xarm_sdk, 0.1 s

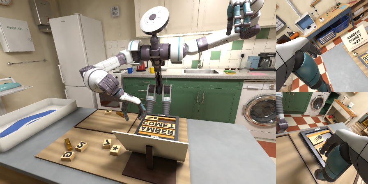R 660 -26 907, -1 0 -100, -51 86 1, 53, tips 21 21 153, 30 95 155, 6 94 155. L 535 450 1347, 0 0 -100, -100 0 0, 119, tips 21 14 152, 30 -130 154, 6 -130 154. Base. Camera 1287 230 1288, -90 -31 -32, -31 95 -5
right.set_servo_cartesian([660.1, -25.7, 906.8, 179.5, -0.5, -149.0])
right.set_gripper_position(378)
right.move_thumb(21.1, 21.2, 153.0)
right.move_index(30.0, 94.6, 154.8)
right.move_middle(5.9, 94.5, 154.7)
left.set_servo_cartesian([534.8, 450.4, 1346.8, 179.9, 0.0, -90.0])
left.set_gripper_position(850)
left.move_thumb(21.4, 13.5, 151.9)
left.move_index(29.9, -129.6, 153.6)
left.move_middle(5.7, -130.1, 154.5)
base.move(0.0, 0.0, 0.0)

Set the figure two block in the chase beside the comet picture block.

right.set_servo_cartesian([701.8, -61.1, 907.6, 179.5, 0.1, -169.0])
right.set_gripper_position(376)
right.move_thumb(21.2, 20.9, 153.0)
right.move_index(29.9, 94.0, 154.8)
right.move_middle(6.0, 93.9, 154.6)
left.set_servo_cartesian([534.8, 450.4, 1346.4, 179.8, 0.1, -90.0])
